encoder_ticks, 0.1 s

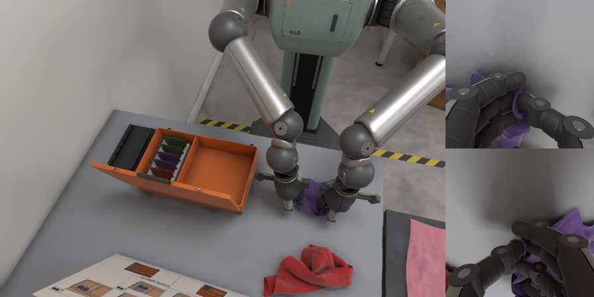R joints 109 -2 -129 63 -47 37 -13, 645 47 37, 1 22 -98, -100 0 -1, 0, tips 0 -4 143, 23 1 144, 0 12 148, -23 0 144. L joints 111 17 -128 73 -63 30 -33, 643 153 35, -1 -5 -100, 100 0 -1, 0, tips 0 5 142, 23 -3 144, 0 -12 147, -23 -4 144. Torso joints 590. Base. Camera 1040 26 896, -51 -23 -83, -29 95 -9
3293,2022,582,2770,1516,2474,1896,0,0,-4,143,23,1,144,0,12,148,-23,0,144,3309,2238,597,2876,1335,2386,1671,0,0,5,142,23,-3,144,0,-12,147,-23,-4,144,590,0,0,2048

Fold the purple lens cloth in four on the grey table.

3290,2016,577,2754,1517,2482,1890,0,0,5,139,23,1,144,0,1,144,-23,1,144,3306,2231,594,2861,1335,2391,1665,0,0,0,140,23,-4,144,0,-4,144,-23,-4,144,590,0,0,2048
